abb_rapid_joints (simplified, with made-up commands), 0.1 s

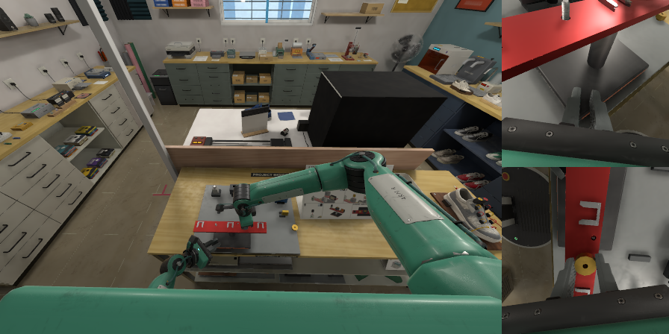R joints 73 11 -111 97 -111 69 -12, 447 34 147, -1 0 -100, 97 26 -1, 28. L joints -25 15 -7 104 -120 37 -64, 397 165 42, 59 -58 -56, -70 -71 -1, 14. Torso joints 919. Base. Head 1 47. Camera 132 2 850, 68 1 -73, 2 -100 0
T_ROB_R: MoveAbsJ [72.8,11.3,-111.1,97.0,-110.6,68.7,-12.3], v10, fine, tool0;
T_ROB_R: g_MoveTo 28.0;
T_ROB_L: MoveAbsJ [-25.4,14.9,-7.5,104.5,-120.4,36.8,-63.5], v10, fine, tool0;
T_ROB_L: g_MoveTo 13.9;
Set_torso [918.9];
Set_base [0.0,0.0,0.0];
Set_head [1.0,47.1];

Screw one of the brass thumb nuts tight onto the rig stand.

T_ROB_R: MoveAbsJ [72.7,11.2,-111.2,96.8,-110.7,68.6,-12.3], v30, fine, tool0;
T_ROB_R: g_MoveTo 0.0;
T_ROB_L: MoveAbsJ [-25.2,14.6,-7.6,103.8,-121.8,37.2,-63.0], v60, fine, tool0;
Set_base [0.2,-0.1,0.0];
Set_head [1.0,47.0];
